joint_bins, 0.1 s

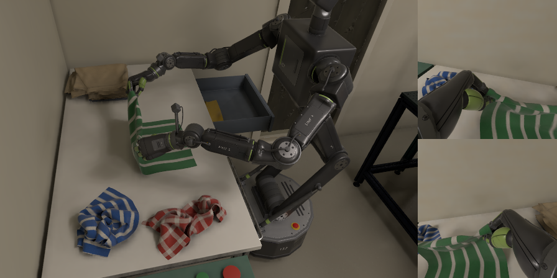R joints 48 21 -31 68 47 -41 48, 711 -125 968, 29 70 -65, 95 -29 11, 0, tips 14 46 124, 22 51 126, 4 50 126, -13 47 122, -28 49 110. L joints 56 34 -55 72 48 -32 70, 708 160 971, 34 -68 -65, -93 -36 -11, 0, tips 14 -42 124, 22 -49 125, 5 -48 125, -13 -47 122, -28 -49 109. Torso joints 450. Base. Camera 725 1022 1759, -22 -71 -66, -97 24 6

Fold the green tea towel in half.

126 130 128 131 129 123 130 1 128 128 128 128 128 128 128 128 128 128 128 128 128 128 128 125 129 129 133 125 122 134 0 128 128 128 128 128 128 128 128 128 128 128 128 128 128 128 128 128 128 128
